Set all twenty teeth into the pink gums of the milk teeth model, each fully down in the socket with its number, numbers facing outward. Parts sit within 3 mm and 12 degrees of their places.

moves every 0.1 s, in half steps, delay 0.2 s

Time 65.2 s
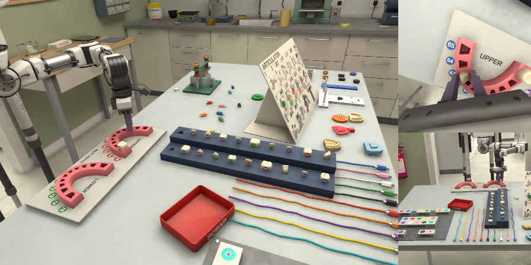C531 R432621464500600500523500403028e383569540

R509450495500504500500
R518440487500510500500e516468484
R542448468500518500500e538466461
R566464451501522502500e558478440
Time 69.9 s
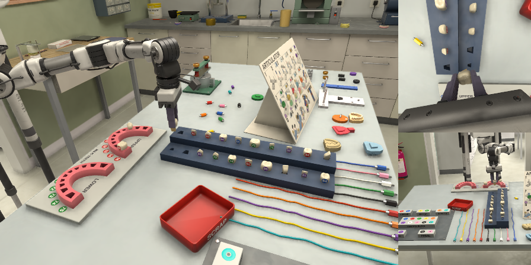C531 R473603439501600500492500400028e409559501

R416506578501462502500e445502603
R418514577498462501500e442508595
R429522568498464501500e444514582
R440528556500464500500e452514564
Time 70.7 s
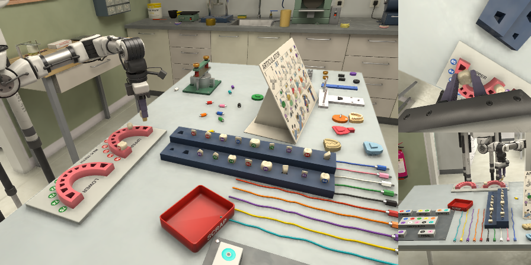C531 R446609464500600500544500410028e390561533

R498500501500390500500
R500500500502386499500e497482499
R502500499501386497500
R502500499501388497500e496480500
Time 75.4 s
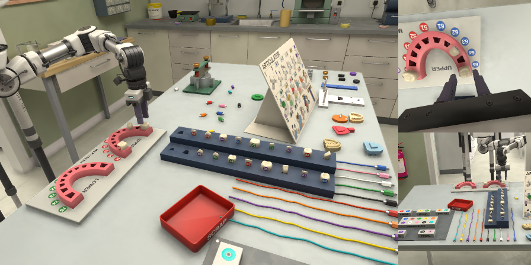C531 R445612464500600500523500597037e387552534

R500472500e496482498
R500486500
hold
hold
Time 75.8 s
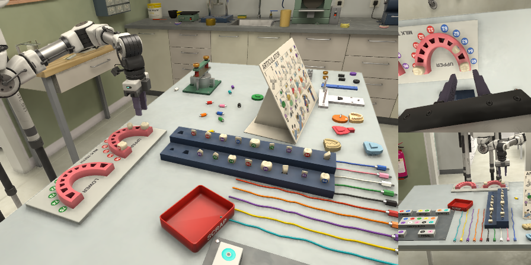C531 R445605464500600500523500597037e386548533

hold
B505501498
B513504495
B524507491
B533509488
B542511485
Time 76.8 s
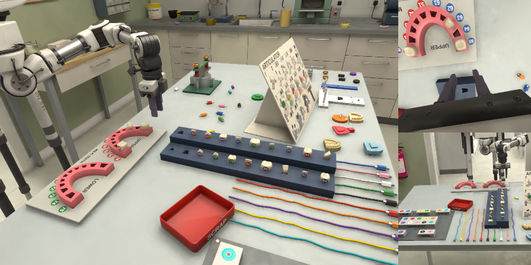C531 R466605457500600500528500596037e415548528

B568518475
B569518474
B569518475
B568518475
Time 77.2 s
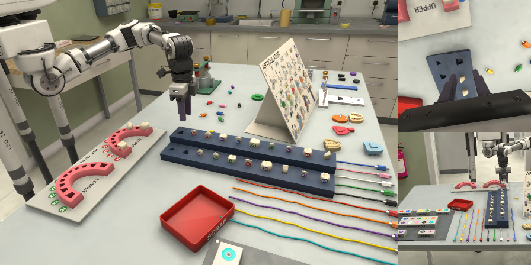C531 R492605447500600500535500594037e446548521

B565517476
B560516478
B554514480
B547513483
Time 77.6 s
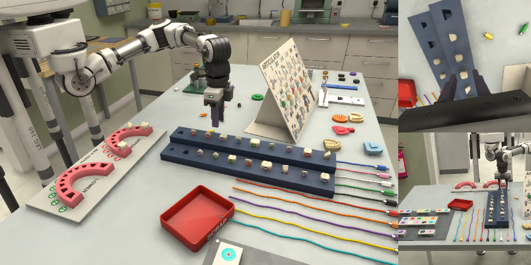C531 R518605434500600500542500591037e477548511

B539511486
B530508489
B521505492
B511503496
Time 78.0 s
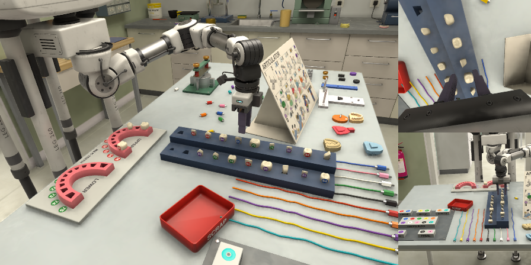C531 R535606424500600500546500589037e495548505

hold
hold
hold
hold
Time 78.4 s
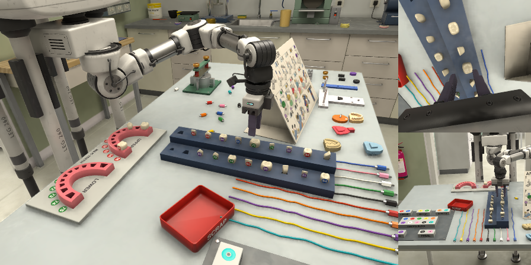C531 R538605422500600500547500588037e498548503

hold
hold
R502500499500502500491
R510500497500516500500
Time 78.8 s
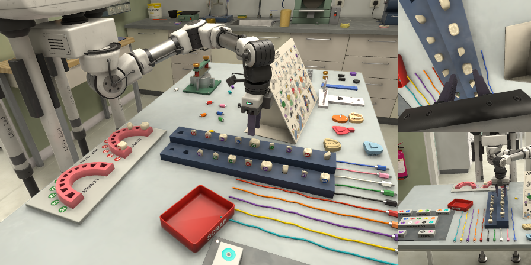C531 R538605422500600500547500588037e498548503

R518500494500532500500
R531500489500540500500
R542500484500540500500
R553500480501540502500e521508462
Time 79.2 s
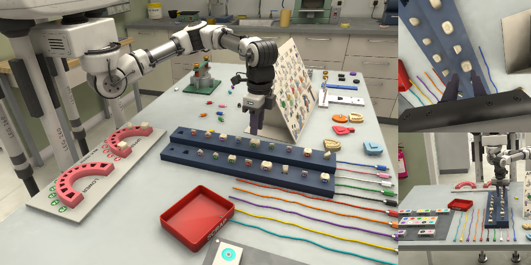C531 R542605421500600500562500578028e500551501

R564502478500540500500e525508452
R573500473500540500500e526510445
R575502474500540500500e527516440
R577500473500540500500e526512434
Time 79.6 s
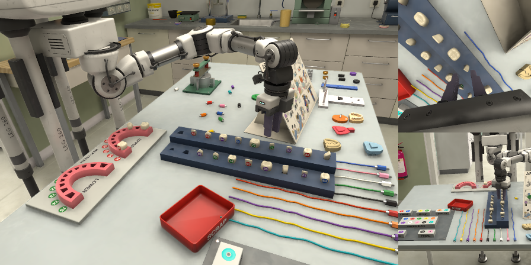C531 R554605416500600500582500557028e505553492

R577500473500540500500e524510427
R576502471500540500500e521512422
R576504471499540498500e519512419
R574508472499540498500e512512418
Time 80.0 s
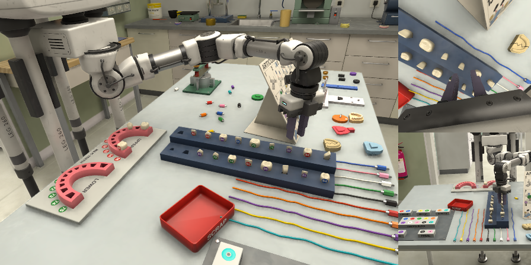C531 R570605411499600500595501532028e510555477

R567512476499540498500
R555516479499540498500
R544518483499540498500
R531516489502540499500
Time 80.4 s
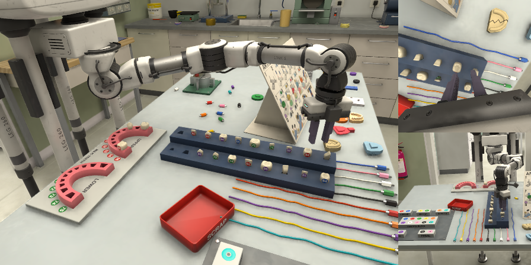C531 R584608406499600500600501503028e513559460

R519512493502536499500
R510508497499524498500
hold
hold
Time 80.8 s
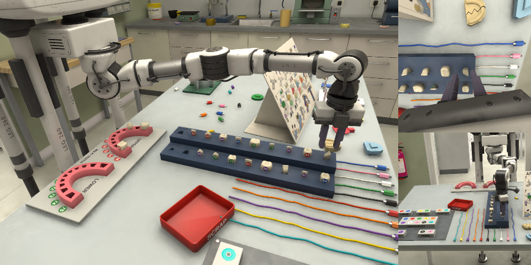C531 R589610404500600500598500479028e513561451

hold
R501510497500504500500
R499522494500510500500
R499532494
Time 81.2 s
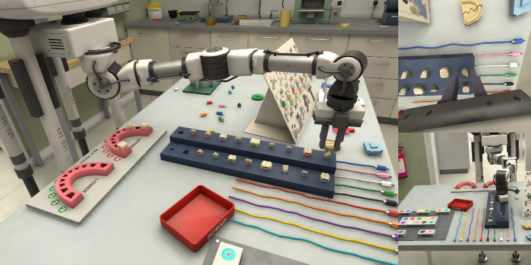C531 R589611404500600500597500477028e513561452

R501532497
R501526502
R500518500
R500508500
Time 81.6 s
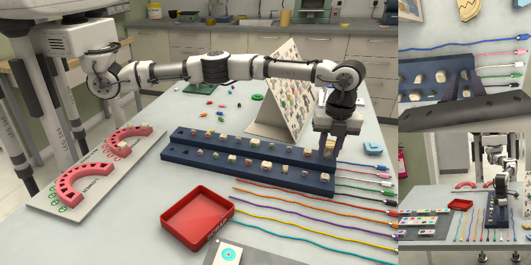C531 R589617403500600500597500474028e513564452

hold
hold
R500500500500500500472
hold
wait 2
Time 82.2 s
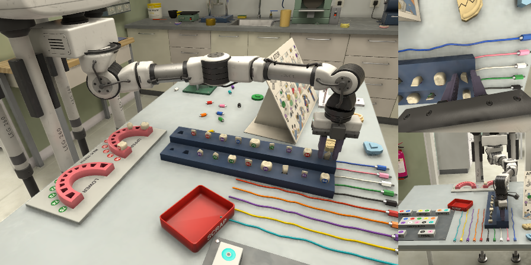C531 R589618403500600500597500474028e513565452

hold
hold
hold
hold
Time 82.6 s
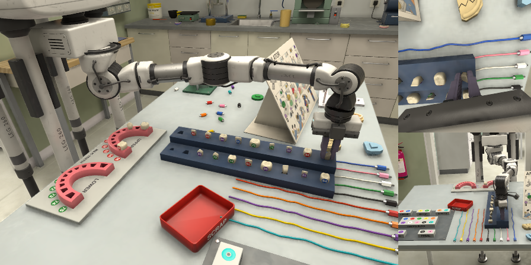C531 R589618403500600500597500474014e513565452

R500496500
R500492500
R500492500
hold
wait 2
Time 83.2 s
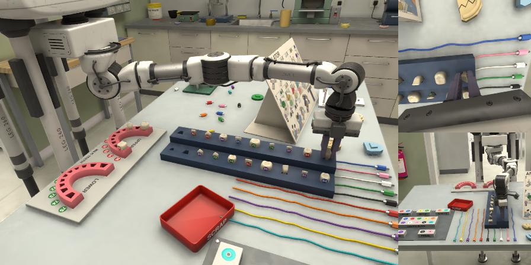C531 R589617403500600500597500474014e513564452

R500496500
R500492500
hold
hold
hold
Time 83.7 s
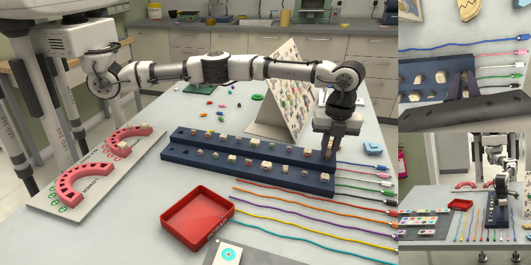C531 R589616403500600500597500474014e513564452

R500484500
R497468499500498500500e498474497
R487450498502486499500e496466509
R471444498502470499500
R446450495500462500500
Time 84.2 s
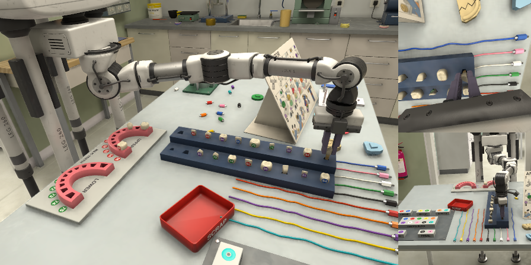C531 R588612403500600500597500476014e513560453

R421466493500462500500
R404482492501462502500e491478580
R401494489501460502500
R401500489498460501500
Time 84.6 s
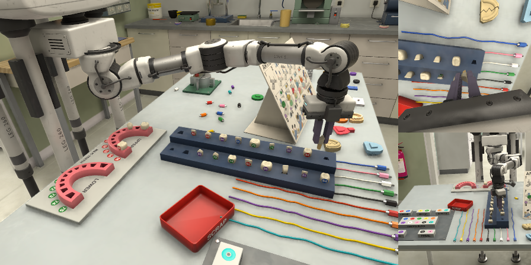C531 R576603402501600500600499501014e512555467

R401502489498462501500e489490553
R399500490500462500500e487484545
R398500488501460502500e488484535
R401500489498460501500e490486529
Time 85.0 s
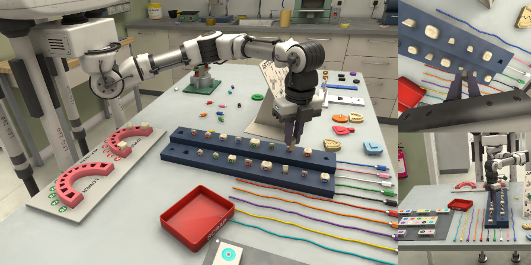C531 R555603400501600500596499529014e509552478

R401500489498460501500e489484525
R401500489500462500500e490480518
R400500487500462500500e491480512
R400500487498460501500e492482510
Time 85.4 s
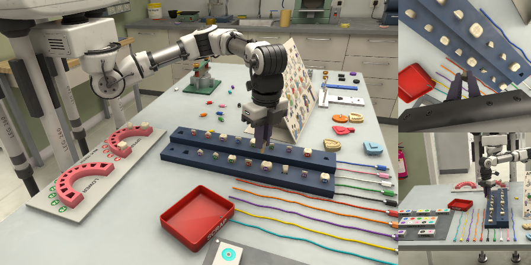C531 R534603398501600500584499555014e507548484

R401500489498460501500e491478505
R401500489500460500500e492474498
R400500487500462500500e495478491
R400500487498462501500e505504488
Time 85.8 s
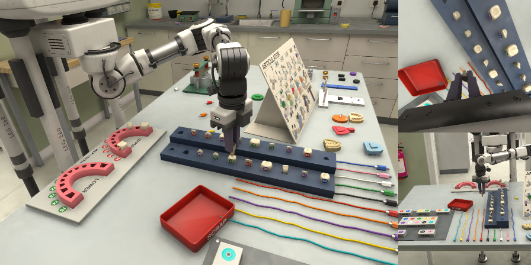C531 R513603396501600500565499576014e505543485

R402500488498460501500e508508482
R402500488498460501500e503490477
R401500489501460502500e507494468
R398500488500460500500e512504461
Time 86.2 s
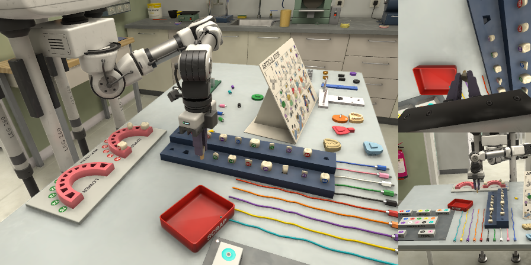C531 R493603394501600500542500591014e505542482

R401500489498460501500e508500455
R402500488498460501500e512504449
R405500489500460500500e511500440
R417500489500462500500e508496442
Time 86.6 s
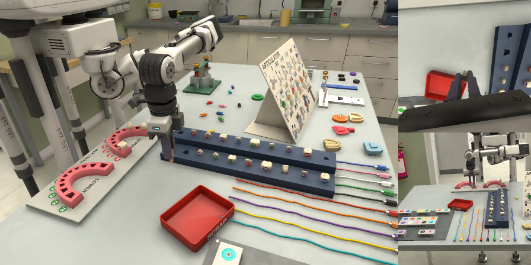C531 R472603392500600500515500599014e507542473

R430500492498462501500e504502449
R449500496498460501500e503504461
R466500497498462501500
R485500498500476500500
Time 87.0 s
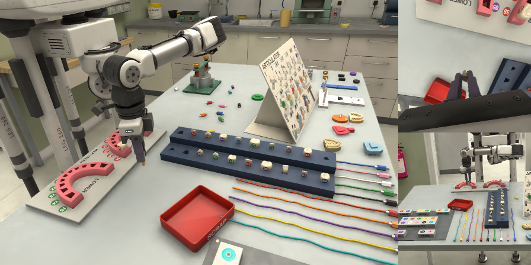C531 R455603390500600500487500599014e508542462

hold
hold
hold
B497501502
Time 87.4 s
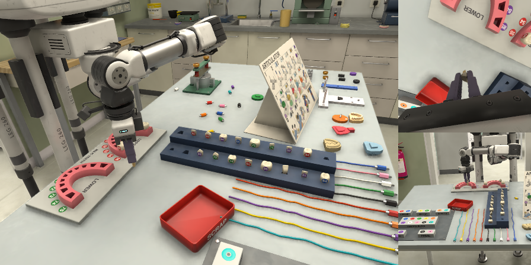C531 R452603390500600500473500596014e508540461

B490506507
B479512514
B467519521
B457524527
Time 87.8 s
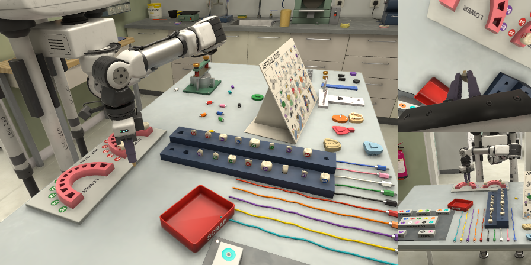C531 R452603392500600500472500596014e506540467

B449528532
B444530536
B441532538
B441532538
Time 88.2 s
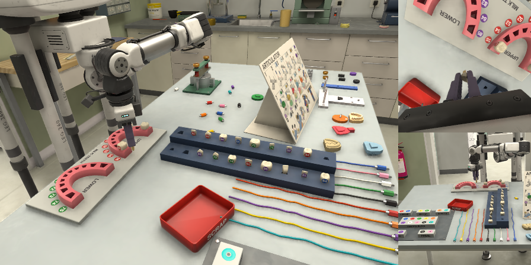C531 R446603416500600500465500593014e492540496

B444531537
B448528534
B455525529
B464520523
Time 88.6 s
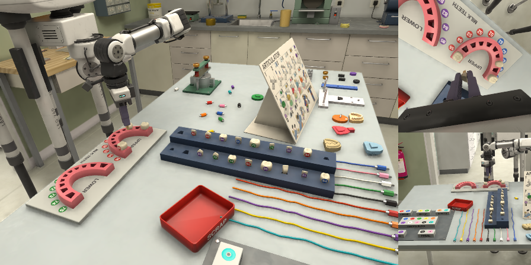C531 R434603446500600500455500589014e472540530

B475514517
B487507509
hold
hold
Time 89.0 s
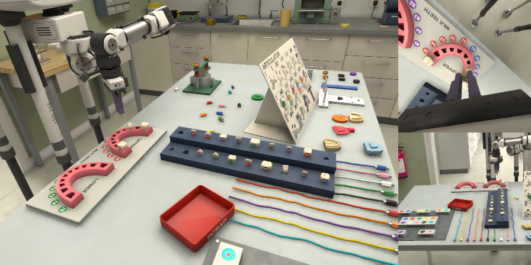C531 R426603462501600500449500586014e461540545

hold
hold
hold
hold
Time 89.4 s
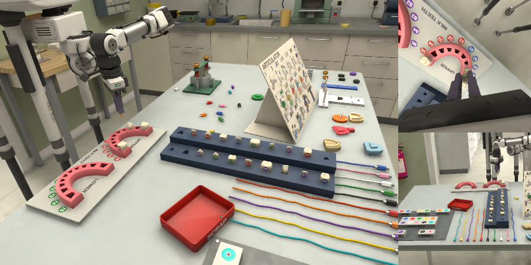C531 R426603462500600500449500586014e461540545

hold
R498514501
R498526501
R498532501
